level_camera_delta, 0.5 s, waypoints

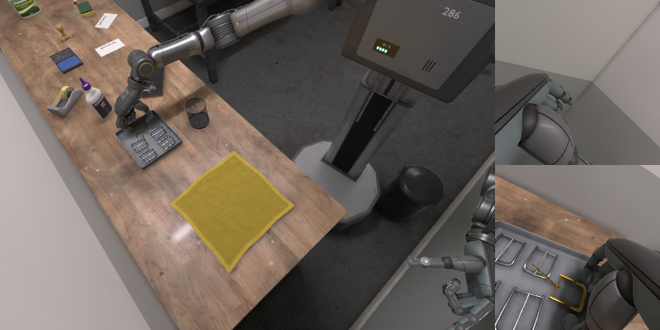R -445 825 637, 8 99 -11, -85 1 -52, 37, tips 16 17 138, 18 93 136, 8 52 88, -12 48 78, -25 47 71. L 383 626 26, -93 27 -24, -23 8 97, 83, tips 18 13 147, 18 -124 148, 7 -52 88, -12 -48 79, -26 -46 71. Camera 846, -2 88 48, 100 2 0

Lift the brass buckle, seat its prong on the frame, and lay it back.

R492510498493497496499t502501498i500500501m500500500r500500500l500500500 L500500499500500500501t500500500i501500500m500500501r501500500l500500500
